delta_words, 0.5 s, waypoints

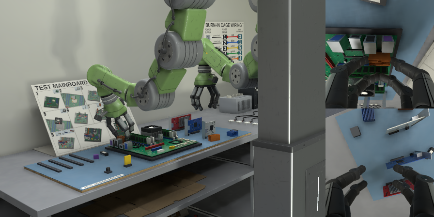R 178 278 1698, 0 100 0, -87 0 -48, 56, tips 19 -36 146, 18 36 147, -18 36 147, -18 -36 147. L -162 334 1460, 27 92 27, -70 0 72, 37, tips 19 26 146, 18 -28 146, -18 -5 140, -18 5 140. Base. Camera 1258, -1 16 99, 100 4 0

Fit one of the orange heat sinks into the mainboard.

R right 0 ccw 1 open 1t500500500i500500500m500500500r500500500 L down 6 near 1 tipright 1 close 15t500471488i500540482m500515492r500485492 B500500500
